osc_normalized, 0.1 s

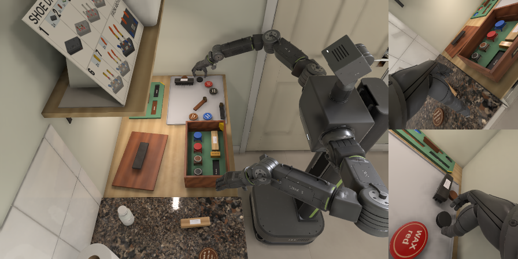R 590 -537 41, 5 -1 -100, 98 -22 5, 49, tips 12 8 105, 20 70 106, 5 70 106, -8 34 56, -18 33 50. L 468 283 191, 0 0 -100, -97 25 0, 81, tips 13 10 103, 18 -89 104, 3 -90 105, -11 -90 102, -24 -88 86. Base. Camera 576 732 1088, 3 -63 -78, -100 -1 -3

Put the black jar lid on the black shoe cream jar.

[0.002, -0.001, -0.038, 0.000, 0.000, 0.000, -0.22, 0.000, 0.000, 0.000, 0.000, 0.000, 0.000, 0.000, 0.000, 0.000, 0.000, 0.000, 0.000, 0.000, 0.000, 0.000, 0.000, 0.000, 0.000, 0.000, 0.000, 0.000, -1.00, 0.000, 0.000, 0.000, 0.000, 0.000, 0.000, 0.000, 0.000, 0.000, 0.000, 0.000, 0.000, 0.000, 0.000, 0.000, 0.000, 0.000, 0.000]
